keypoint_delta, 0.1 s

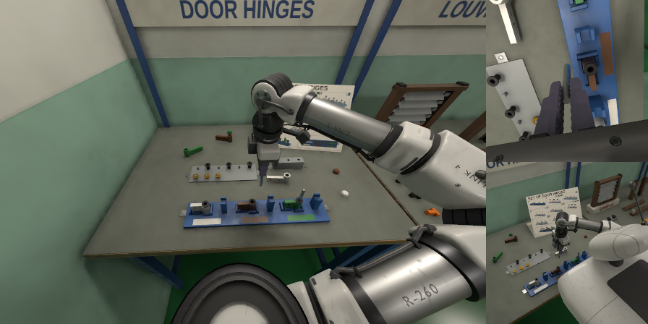R 58 348 329, 0 100 2, 5 2 -100, 9. Base. Camera 518, 0 69 72, 100 0 0

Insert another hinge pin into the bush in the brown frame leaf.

R478507470498500494498500503 B500500500
